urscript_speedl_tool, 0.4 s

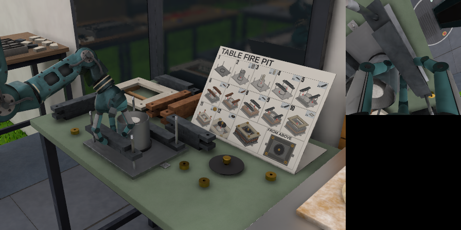R -186 530 951, 1 100 -1, -96 1 29, 42, tips 0 -26 151, 29 17 152, -23 13 151. Base. Camera 603, -1 44 90, 100 2 0

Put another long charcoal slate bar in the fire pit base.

speedl(in_tool([0.003, 0.003, 0.090, 0.00, 0.00, 0.00]), a=5)
rq_move(208)
set_thumb([0.000, -0.003, 0.002])
set_index([0.008, 0.005, 0.007])
set_middle([-0.010, -0.008, 0.003])
set_base([0.000, 0.000, 0.000])
